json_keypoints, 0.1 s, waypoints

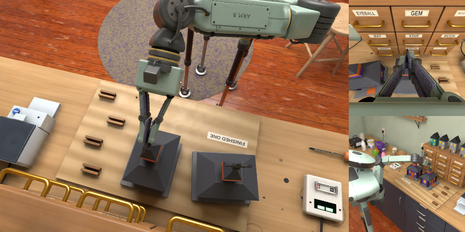R 810 111 260, 79 21 -57, 26 -97 0, 5. Base. Camera 920 242 713, -35 -21 -91, -51 86 -1
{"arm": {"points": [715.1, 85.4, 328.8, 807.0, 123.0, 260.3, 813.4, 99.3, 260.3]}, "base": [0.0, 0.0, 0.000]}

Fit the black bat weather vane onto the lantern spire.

{"arm": {"points": [715.3, 86.3, 318.0, 807.7, 120.5, 248.8, 812.8, 101.0, 248.8]}, "base": [0.9, -0.3, 0.000]}
